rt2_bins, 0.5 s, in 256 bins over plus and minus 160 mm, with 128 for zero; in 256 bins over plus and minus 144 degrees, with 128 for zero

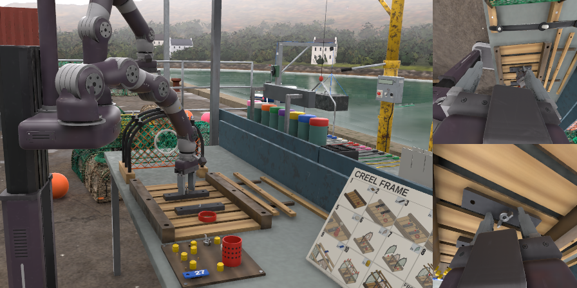R 389 201 47, 0 0 -100, 66 75 0, 54. L 232 406 418, 0 0 -100, 100 -4 0, 94. Base. Camera 259 -1454 591, 14 97 -21, 99 -14 2

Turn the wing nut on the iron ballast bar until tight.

0 128 128 128 128 128 181 107 128 128 128 128 128 128 0 128 128 128
